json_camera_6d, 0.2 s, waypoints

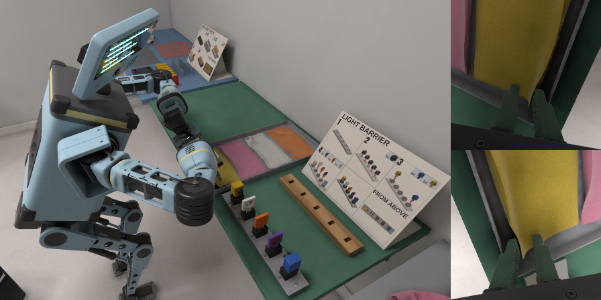R -37 118 1123, 34 63 70, 82 -56 10, 18. L -131 2 1267, 34 62 71, -82 57 -10, 18. Base. Camera 830, 0 -78 -62
{"right": {"position": [-0.037, 0.118, 1.123], "rotation": [-0.454, -0.545, 0.705, 0.825, -0.556, 0.102], "gripper": 0.018}, "left": {"position": [-0.131, 0.002, 1.267], "rotation": [0.468, 0.545, -0.695, -0.816, 0.568, -0.104], "gripper": 0.018}, "base": [0.000, 0.000, 0.000]}

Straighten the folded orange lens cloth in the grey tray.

{"right": {"position": [-0.042, 0.111, 1.114], "rotation": [-0.450, -0.544, 0.708, 0.832, -0.543, 0.112], "gripper": 0.018}, "left": {"position": [-0.136, -0.005, 1.261], "rotation": [0.464, 0.546, -0.697, -0.820, 0.562, -0.106], "gripper": 0.018}, "base": [0.000, 0.000, 0.000]}
